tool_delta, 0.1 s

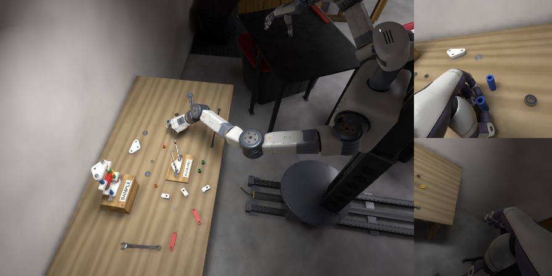R 296 742 1077, 0 100 0, -85 0 53, 96, tips 15 -12 123, 21 106 124, 4 106 125, -13 107 122, -28 104 102. L -207 1142 848, -17 93 33, 94 5 34, 17, tips 16 -24 107, 17 -69 107, 6 -43 74, -10 -40 66, -21 -39 60. Base. Camera 1157, -3 83 56, 100 4 0

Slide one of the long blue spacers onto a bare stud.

R500500500 L499501503500500500501t500501500i500500500m500500500r500499500l500500500 B500500500
